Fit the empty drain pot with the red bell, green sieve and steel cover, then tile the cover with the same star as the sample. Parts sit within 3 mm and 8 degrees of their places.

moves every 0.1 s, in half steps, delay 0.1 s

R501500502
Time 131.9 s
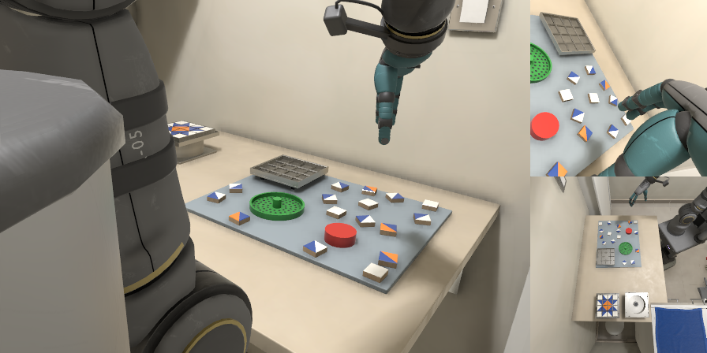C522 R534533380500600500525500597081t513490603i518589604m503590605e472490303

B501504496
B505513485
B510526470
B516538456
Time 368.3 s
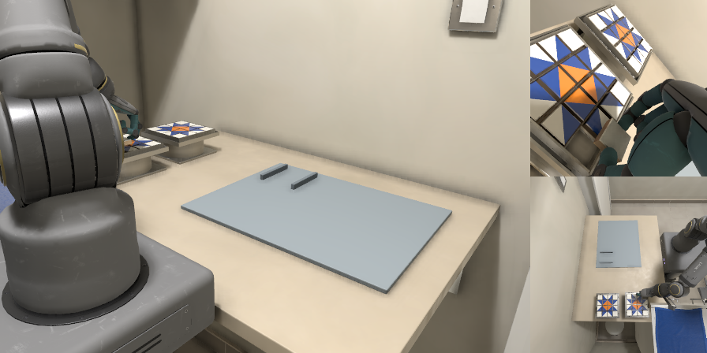C522 R424566459500600500562500579013t515522591i514556592m505538553e431474376

hold
hold
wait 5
R504504498
R506510498500498500500
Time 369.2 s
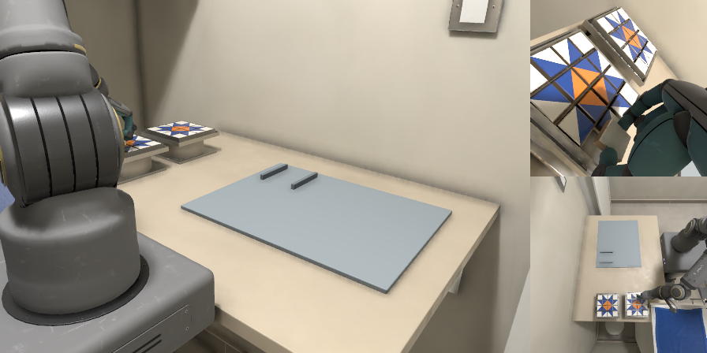C522 R422567459500600500562500579013t515522591i514556592m505538553e429474377

R504516498
R504518498
R504516498
R504512498t499504499i501494498
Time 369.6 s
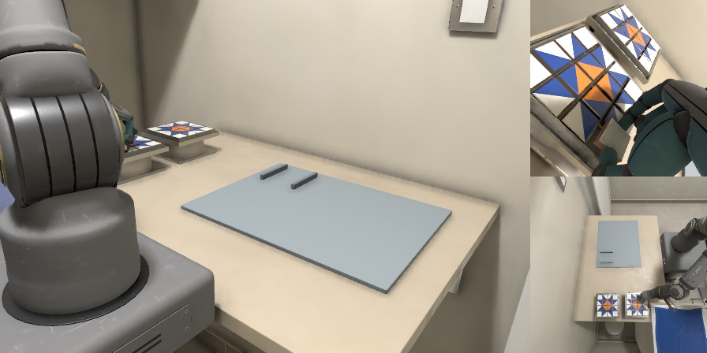C522 R422570459500600500561500579013t515522591i514556592m505538553e429475377

Rt500501499i501498499
Rt500499500i500501500
Rt500498500
Rt500497500i499502500
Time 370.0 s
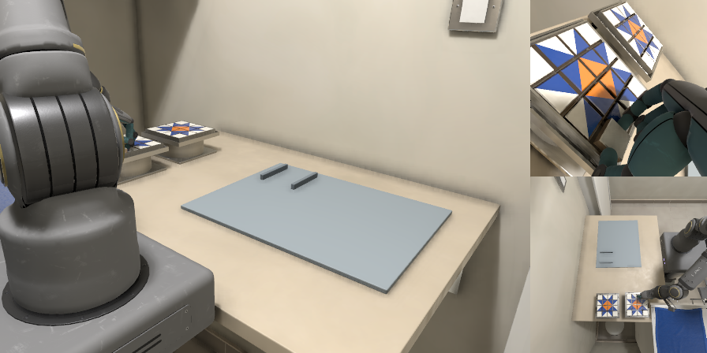C522 R422571459500600500561500579014t514521591i514557592m505538553e428476378

Rt500497500i500502500
Rt499496500i499504500
Rt500498500
hold
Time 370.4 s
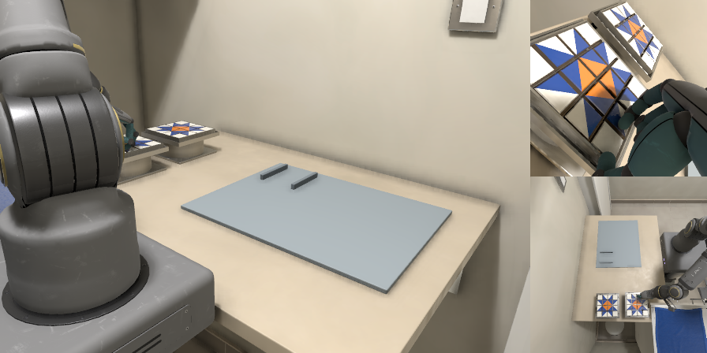C522 R422571459500600500561500579019t514517591i514560592m505538553e428476378

hold
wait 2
R502488499
R502474499t500498500i500503500m500499502
R503452492t497493500i499508499m500500505
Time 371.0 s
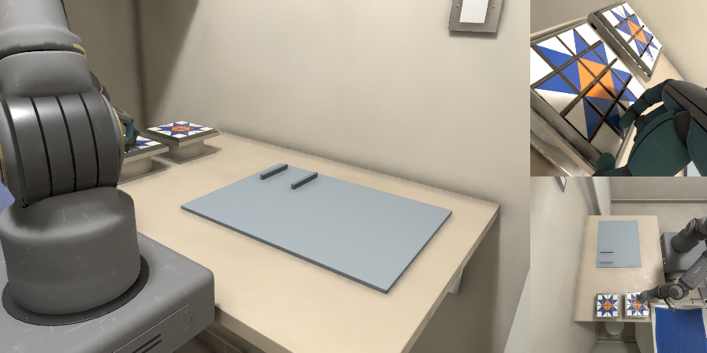C522 R422570459500600500561500579020t514517591i514561592m505538553e428475378

R504436483t498488506i499513506m500500505
R507424460t499485511i499516512m500500505
R507420440t500484513i500515513m500500505
R510432426t502484507i501512506m500499504
